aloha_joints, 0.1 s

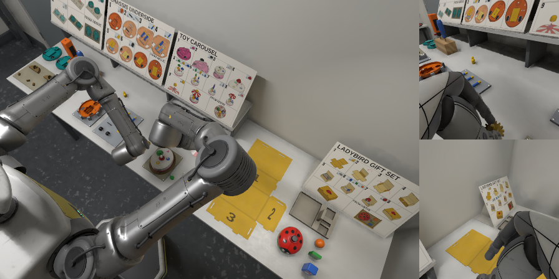R joints 115 52 -114 116 -113 83 -9, 604 -201 1144, 48 12 -87, 30 -95 3, 12, tips 15 31 134, 16 71 136, 7 47 80, -11 44 71. L joints 88 25 -114 110 -133 90 11, 527 98 903, 42 -19 -89, -43 -90 0, 4, tips 16 -35 134, 17 -63 135, 7 -49 68, -12 -46 60. Torso joints 825. Base. Camera 201 -449 2015, 41 24 -88, 57 -82 4
[1.529, 0.435, -1.985, 1.912, -2.322, 1.563, 0.187, 0.04, 0.016, -0.035, 0.134, 0.017, -0.063, 0.135, 0.007, -0.049, 0.068, -0.012, -0.046, 0.060, 2.006, 0.901, -1.992, 2.026, -1.977, 1.441, -0.149, 0.12, 0.015, 0.031, 0.134, 0.016, 0.071, 0.136, 0.007, 0.047, 0.080, -0.011, 0.044, 0.071, 0.825, 0.000, 0.000, 0.000]

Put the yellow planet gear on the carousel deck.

[1.540, 0.330, -1.938, 1.892, -2.282, 1.612, 0.190, 0.00, 0.017, -0.044, 0.132, 0.019, -0.055, 0.133, 0.007, -0.048, 0.068, -0.011, -0.046, 0.061, 2.008, 0.903, -1.992, 2.026, -1.976, 1.441, -0.150, 0.11, 0.015, 0.030, 0.134, 0.016, 0.070, 0.135, 0.007, 0.047, 0.080, -0.011, 0.044, 0.070, 0.824, 0.000, 0.000, 0.000]
